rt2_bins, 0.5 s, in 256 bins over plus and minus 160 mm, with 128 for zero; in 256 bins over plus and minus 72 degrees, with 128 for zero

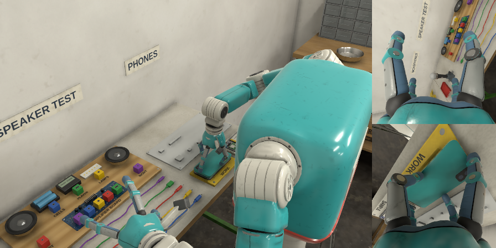R 329 -113 37, 2 -1 -100, 99 -10 2, 57, tips 0 -36 123, 78 0 121, 0 35 122, -83 0 119. L 231 468 349, 87 -38 -30, -48 -80 -38, 126, tips 0 73 123, 73 0 123, 0 -73 123, -73 0 123. Base. Camera -139 823 902, 43 -70 -56, -86 -52 -2

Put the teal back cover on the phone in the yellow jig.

0 129 126 120 128 128 128 170 128 128 128 128 128 128 128 128 128 128 128 128 128 128 128 128 128 128 0 128 128 128 128 128 128 128 128 128 128 128 128 128 128 128
